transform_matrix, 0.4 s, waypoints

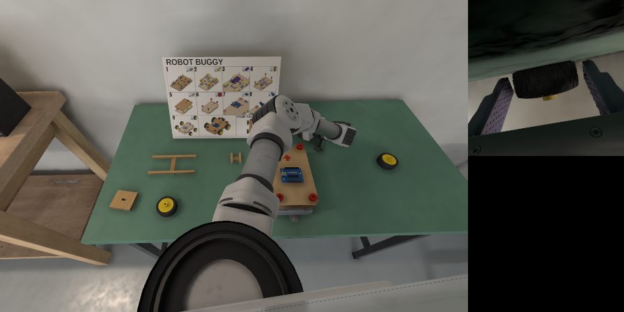R 822 -337 17, 77 49 -42, -54 84 -1, 75. Base. Head -7 54. Camera 242 -9 635, 58 -7 -81, -13 -99 0
matrix: -0.350 -0.539 0.766 0.822 -0.232 0.842 0.487 -0.337 -0.907 -0.007 -0.420 0.017; gripper: 0.075
base: 0.000 0.000 0.000
head: -0.128 0.948

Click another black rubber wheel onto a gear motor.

matrix: -0.351 -0.539 0.766 0.822 -0.232 0.842 0.487 -0.337 -0.907 -0.007 -0.421 0.018; gripper: 0.054
